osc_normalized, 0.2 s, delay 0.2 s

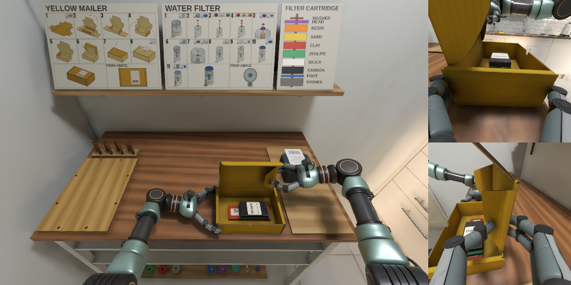R 575 -216 1003, 18 92 -34, 98 -16 9, 16, tips 0 -17 144, 12 17 145, -12 15 145. L 510 -19 902, -2 -98 -19, -100 2 0, 126, tips 0 83 140, 12 -82 140, -12 -82 141. Base. Head 0 41. Camera 138 -1 1563, 75 0 -66, 0 -100 0

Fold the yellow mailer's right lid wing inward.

[-0.015, -0.123, -0.002, 0.000, 0.000, 0.000, 0.33, 0.000, -0.040, 0.005, 0.000, 0.022, 0.004, 0.000, 0.022, 0.004, 0.000, 0.000, 0.000, 0.000, 0.000, 0.000, -1.00, 0.000, 0.000, 0.000, 0.000, 0.000, 0.000, 0.000, 0.000, 0.000, 0.000, 0.000, 0.000, 0.000, 0.000]
